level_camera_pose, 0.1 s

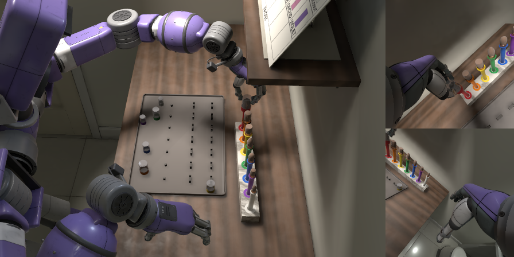R -44 793 376, 0 100 0, 99 0 13, 96, tips 15 -12 123, 21 106 124, 4 106 125, -13 107 122. L 159 879 858, 0 100 0, -97 0 26, 23, tips 15 -26 124, 23 -64 125, 6 -63 125, -10 -43 56. Base. Camera 1055, -1 77 64, 100 1 0
R489698344500600500599500513096t500500500i500500500m500500500r500500500 L540720465500600500403500526023t500500500i500500500m500500500r500500500 B500500500

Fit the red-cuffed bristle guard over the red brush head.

L540720465500600500403500526008t501488497i499505499m500505498
